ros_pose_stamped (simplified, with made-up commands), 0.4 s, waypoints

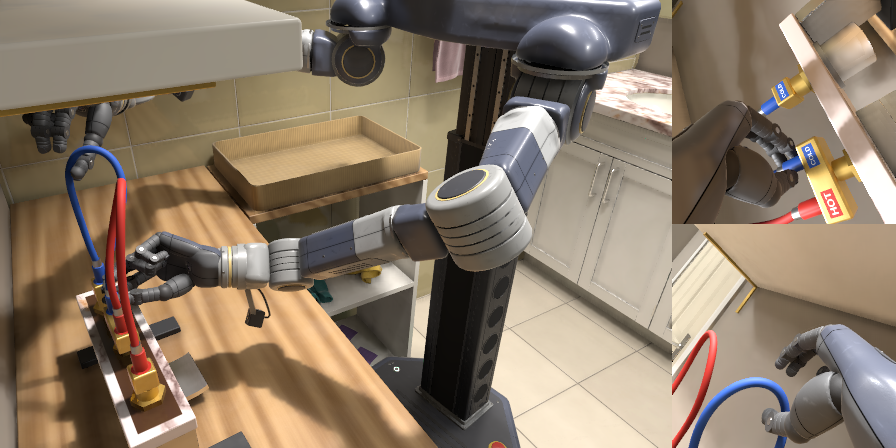R 681 -59 1192, 56 60 -58, 39 42 82, 44, tips 15 17 124, 24 76 125, 6 76 125, -10 40 66, -21 39 59. L 673 -24 1004, 99 16 5, -15 98 -12, 7, tips 13 -34 124, 25 -56 127, 6 -57 127, -10 -43 56, -22 -41 51. Base. Camera 805 582 1432, -55 -66 -50, -77 64 0
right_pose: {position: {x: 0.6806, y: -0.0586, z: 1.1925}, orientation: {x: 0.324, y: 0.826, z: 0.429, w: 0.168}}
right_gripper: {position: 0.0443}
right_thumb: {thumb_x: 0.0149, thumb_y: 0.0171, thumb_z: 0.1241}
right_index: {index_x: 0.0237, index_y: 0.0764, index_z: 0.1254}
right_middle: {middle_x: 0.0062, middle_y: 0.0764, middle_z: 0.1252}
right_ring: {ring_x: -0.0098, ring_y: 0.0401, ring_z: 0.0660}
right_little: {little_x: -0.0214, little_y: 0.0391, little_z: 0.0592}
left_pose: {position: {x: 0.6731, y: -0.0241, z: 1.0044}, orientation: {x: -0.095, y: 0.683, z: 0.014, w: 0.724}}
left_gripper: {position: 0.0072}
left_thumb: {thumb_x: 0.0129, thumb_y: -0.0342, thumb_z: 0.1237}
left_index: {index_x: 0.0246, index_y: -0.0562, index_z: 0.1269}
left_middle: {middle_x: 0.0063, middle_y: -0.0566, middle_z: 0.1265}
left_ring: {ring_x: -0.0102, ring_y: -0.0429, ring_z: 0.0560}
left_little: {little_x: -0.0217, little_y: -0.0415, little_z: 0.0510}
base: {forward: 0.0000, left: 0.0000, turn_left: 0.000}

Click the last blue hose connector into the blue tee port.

right_pose: {position: {x: 0.6810, y: -0.0586, z: 1.1928}, orientation: {x: 0.324, y: 0.826, z: 0.429, w: 0.168}}
right_gripper: {position: 0.0445}
right_thumb: {thumb_x: 0.0149, thumb_y: 0.0170, thumb_z: 0.1243}
right_middle: {middle_x: 0.0062, middle_y: 0.0763, middle_z: 0.1252}
right_ring: {ring_x: -0.0099, ring_y: 0.0406, ring_z: 0.0655}
right_little: {little_x: -0.0210, little_y: 0.0394, little_z: 0.0589}
left_pose: {position: {x: 0.6741, y: -0.0225, z: 1.0054}, orientation: {x: -0.093, y: 0.688, z: 0.021, w: 0.719}}
left_gripper: {position: 0.0007}
left_thumb: {thumb_x: 0.0223, thumb_y: -0.0824, thumb_z: 0.0941}
left_index: {index_x: 0.0164, index_y: -0.0259, index_z: 0.1109}
left_middle: {middle_x: 0.0040, middle_y: -0.0296, middle_z: 0.1094}
left_ring: {ring_x: -0.0103, ring_y: -0.0432, ring_z: 0.0556}
left_little: {little_x: -0.0212, little_y: -0.0415, little_z: 0.0510}
base: {forward: 0.0000, left: 0.0002, turn_left: -0.001}
